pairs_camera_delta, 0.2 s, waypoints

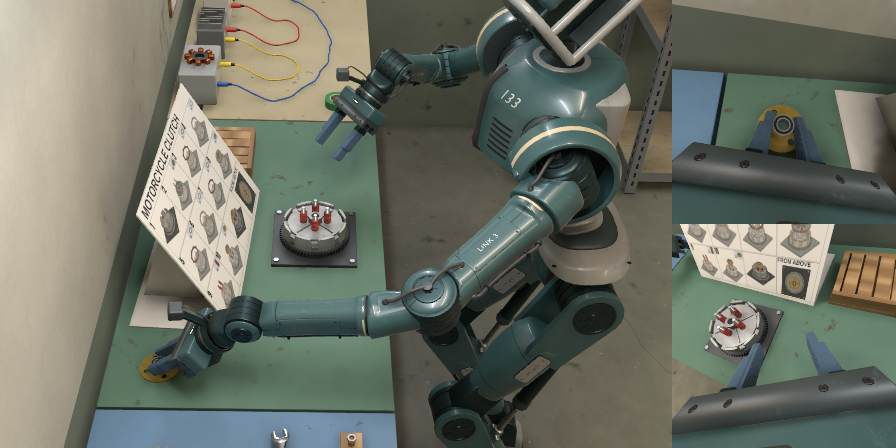R -12 -162 1948, -62 77 15, -51 -55 66, 60. L -304 236 1615, -76 40 52, 20 -61 76, 28. Base. Camera 1236, 3 -77 -63

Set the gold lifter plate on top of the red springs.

R: position x=+0 y=+0 z=-1 rotation rx=+0.1 ry=-0.3 rz=+0.0 | L: position x=+13 y=-17 z=-9 rotation rx=+0.3 ry=-0.1 rz=+0.2 grip=-9 | base forward=+0 left=+0 turn_left=+0.0
